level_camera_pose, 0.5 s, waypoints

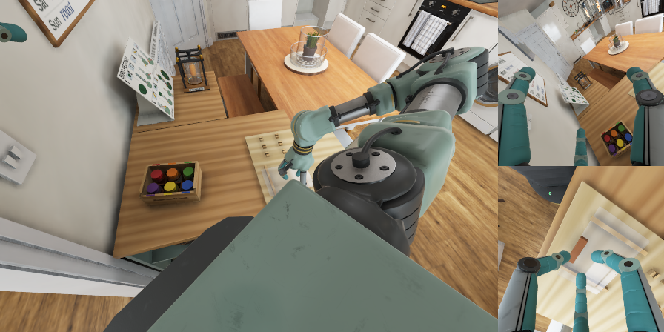R 165 587 371, 1 100 -8, -26 8 96, 38, tips 0 -27 146, 23 13 147, -23 14 147. L -234 22 271, 10 25 96, 99 6 -12, 142, tips 0 82 147, 71 -41 147, -71 -41 147. Base. Head -47 54. Camera 682, 0 81 59, 100 0 0
R541647343501600492474508596038t500500500i500500500m500500500 L441506318510525596599506488142t500500500i500500500m500500500 B500500500 E500500

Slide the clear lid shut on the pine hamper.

R543647342502600491475509596038t500499500 E501500
